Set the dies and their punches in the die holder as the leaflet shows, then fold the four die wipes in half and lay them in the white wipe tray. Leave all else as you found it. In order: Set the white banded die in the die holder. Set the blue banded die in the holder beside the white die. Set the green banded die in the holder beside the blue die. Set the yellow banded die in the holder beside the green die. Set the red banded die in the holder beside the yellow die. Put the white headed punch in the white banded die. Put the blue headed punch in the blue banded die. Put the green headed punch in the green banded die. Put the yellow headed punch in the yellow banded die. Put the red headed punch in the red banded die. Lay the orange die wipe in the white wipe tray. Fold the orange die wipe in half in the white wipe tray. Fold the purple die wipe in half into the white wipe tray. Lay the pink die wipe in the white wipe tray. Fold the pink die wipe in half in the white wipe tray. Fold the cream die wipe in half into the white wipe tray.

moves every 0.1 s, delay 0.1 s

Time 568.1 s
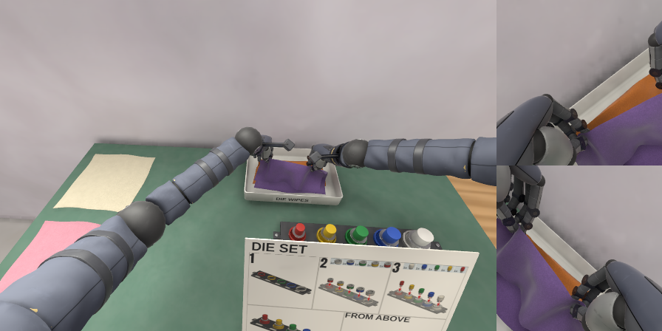C547 R558644379489599507484492598000t515545622i523555626m504552624r487549622l473550609e610556300 L518641386515599504478508403000t516451621i525443626m504445624r489453620l473448610e448600304 E500548

R501507507503500499500 L500508509502500500500
R501506506 L500508508503500500500
R501506505502500500500 L500508508
R501506506503500500500 L500508508502500500500
R501507505 L501508507502500500500
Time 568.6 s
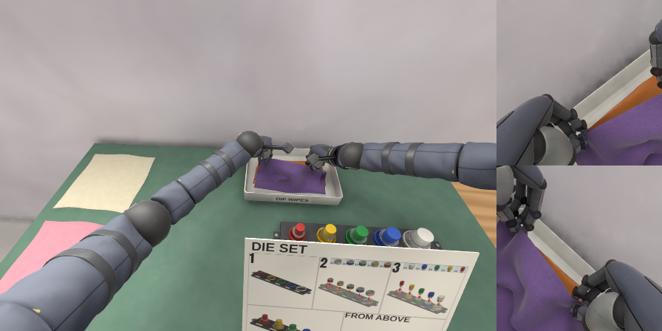C547 R558647383490599510484488598000t515545622i523555626m504552624r487549622l473550609e609560300 L519645391515599508478511403000t516451621i525443626m504445624r489453620l473448610e451599304 E500548

R501507505502500500500 L500509507502500500500e502498503
R500508504 L500509506e501496504
R500507503 L499509505e503496502
R500506503 L499507504e502495502
R501505502 L499506502e500495503
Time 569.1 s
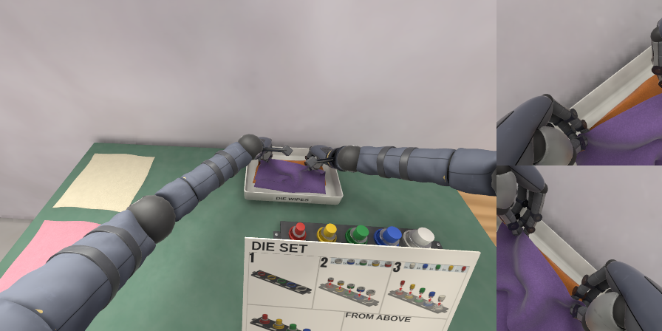C547 R558651385490599513484486598000t515545622i523555626m504552624r487549622l473550609e607563301 L519650394515598510478513403000t516451621i525443626m504445624r489453620l473448610e453597306 E500548

R501503501 L499504502e500495503
R500502500 Le499497502
hold
hold
hold
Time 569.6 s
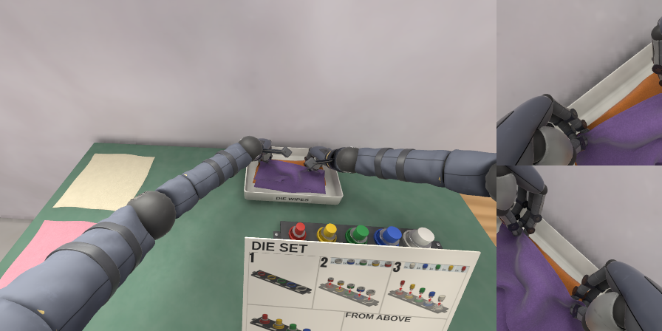C547 R558652385490599513484486598000t515545622i523555626m504552624r487549622l473550609e607564301 L519651395515598510478513403000t516451621i525443626m504445624r489453620l473448610e453595307 E500548

R501499500 L499499500
L499498499e496496502
R500497499499500500500 L499496498e493494504
R500496497 L498494498e493495504
R500494496499500500500 L498493496499499500500e493498502
R500493496499500500500 L499491494498499500500
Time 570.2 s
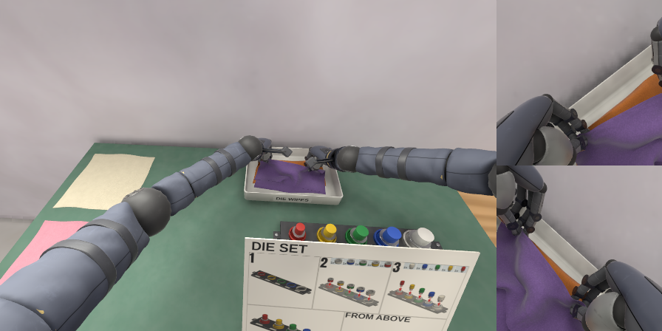C547 R558650384490599511484487598000t515545622i523555626m504552624r487549622l473550609e607562301 L519649393515598510478513403000t516451621i525443626m504445624r489453620l473448610e450594308 E500548

R501492496498500499500 L499490494498500500500
R501491495498500500500 L498488494498500500500
R500491494498500500500 L498488493498500500500
R500491494498500500500 L498489493498500500500
R500491494498500500500 L498489493498500500500
